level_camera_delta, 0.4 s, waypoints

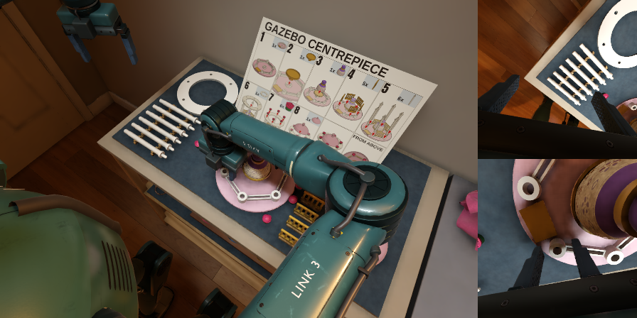R -36 606 339, 0 100 0, 81 0 -59, 43. L -316 418 553, 1 100 0, 100 -1 -8, 110. Base. Camera 647, 0 85 53, 100 0 0

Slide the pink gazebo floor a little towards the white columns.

R499500500500500500470 L500500500 B500500500
